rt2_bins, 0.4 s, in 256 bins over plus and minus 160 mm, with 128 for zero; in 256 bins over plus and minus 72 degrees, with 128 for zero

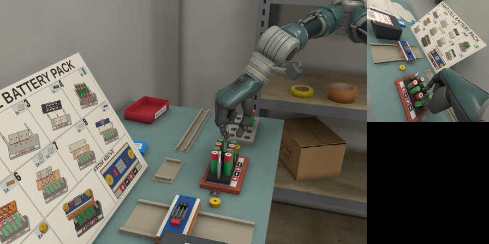R 437 -106 109, 0 0 -100, 80 60 0, 7, tips 15 31 124, 16 61 125, 7 43 73, -10 40 66, -21 39 59. Base. Camera 289 666 517, 30 -85 -44, -94 -33 0

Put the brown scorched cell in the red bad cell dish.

0 127 128 128 128 128 128 224 128 120 130 126 137 130 127 128 131 128 128 130 128 128 130 128 128 128
